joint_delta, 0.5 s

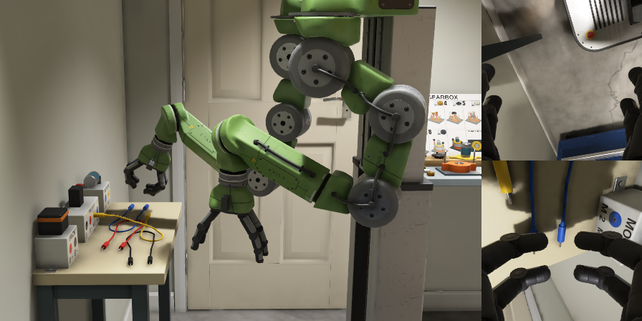R joints 24 5 6 113 140 118 119, 515 -392 71, 44 -20 -88, 90 0 45, 22, tips 19 -19 130, 18 19 131, -18 19 131, -18 -19 131. L joints -21 -60 60 117 125 147 122, 256 113 76, 4 -9 -100, -93 35 -7, 126, tips 18 74 147, 18 -74 147, -18 -74 147, -18 74 147. Torso joints 669. Base. Camera 282 1348 550, -4 -97 -22, -100 4 1

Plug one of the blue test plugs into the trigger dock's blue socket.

R501579493386471570459501t500500500i500500500m500500500r500500500 L500500501499500500500500 B500500500
